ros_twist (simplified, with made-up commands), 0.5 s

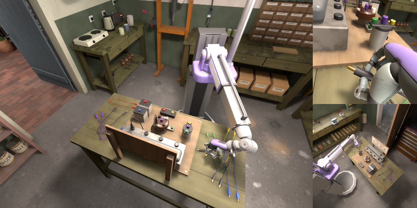R 733 -64 908, 26 -35 -90, -77 -64 2, 0, tips 18 33 104, 19 59 104, 7 32 70, -8 29 64, -17 31 56. Base. Camera 1154 -319 1762, -69 -9 -72, -11 99 -2

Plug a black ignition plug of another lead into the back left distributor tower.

twist: {linear: {x: -0.025, y: 0.013, z: 0.166}, angular: {x: -0.32, y: 0.05, z: 0.62}}
gripper: {position: 0.000}
thumb: {thumb_x: 0.002, thumb_y: 0.008, thumb_z: -0.004}
index: {index_x: 0.002, index_y: -0.007, index_z: -0.005}
middle: {middle_x: 0.000, middle_y: 0.000, middle_z: 0.000}
ring: {ring_x: 0.000, ring_y: 0.000, ring_z: 0.000}
little: {little_x: 0.000, little_y: 0.000, little_z: 0.000}
cmd_vel: {linear: {x: 0.000, y: 0.000}, angular: {z: 0.000}}
